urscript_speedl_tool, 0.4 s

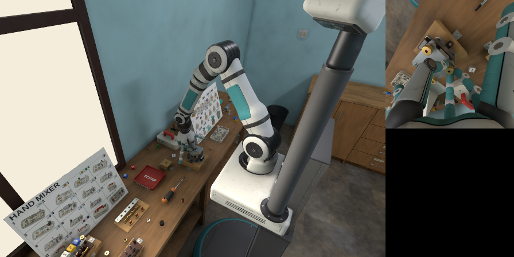R -14 837 911, 12 99 8, -78 4 62, 16, tips 0 -16 147, 113 -37 129, 9 12 147, -9 13 148, -113 -37 129. Base. Camera 958, 1 60 80, 100 -2 0

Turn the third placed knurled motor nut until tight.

speedl(in_tool([-0.001, 0.001, 0.000, 0.29, 0.11, 2.19]), a=5)
rq_move(254)
set_thumb([0.000, 0.032, -0.014])
set_index([-0.015, 0.005, 0.014])
set_middle([-0.008, -0.011, -0.013])
set_ring([0.015, -0.025, -0.011])
set_little([0.015, 0.005, 0.012])
set_base([0.000, 0.000, 0.000])
